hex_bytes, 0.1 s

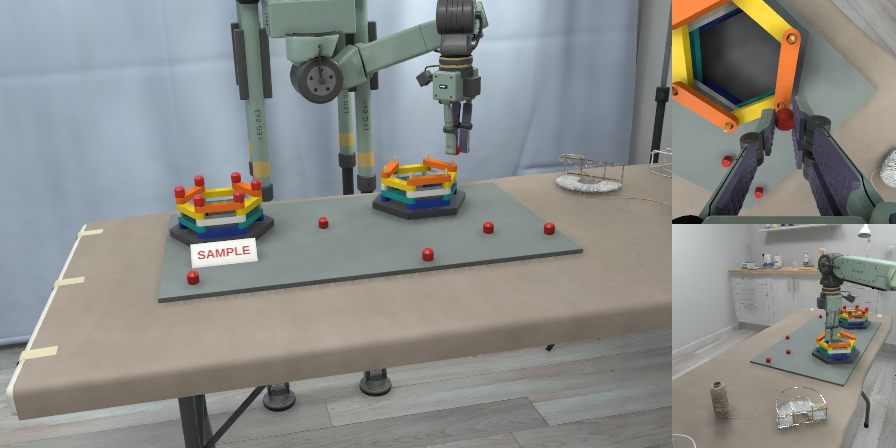R 222 341 1317, 1 100 0, 66 0 75, 16. Base. Camera 470, -2 36 93, 100 4 0

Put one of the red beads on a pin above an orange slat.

8027F97FF800800800FF6800800800
